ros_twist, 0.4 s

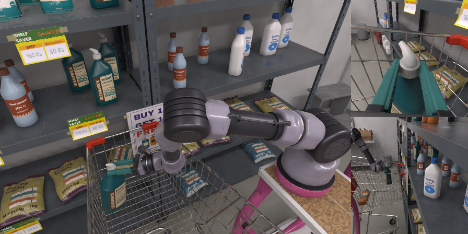R 799 -482 936, 88 -43 -21, -45 -89 -5, 32. Camera 841 208 1681, -34 -72 -61, -90 44 -2

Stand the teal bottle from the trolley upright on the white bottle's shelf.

twist: {linear: {x: -0.051, y: -0.039, z: 0.224}, angular: {x: -0.26, y: -0.27, z: -0.13}}
gripper: {position: 0.000}
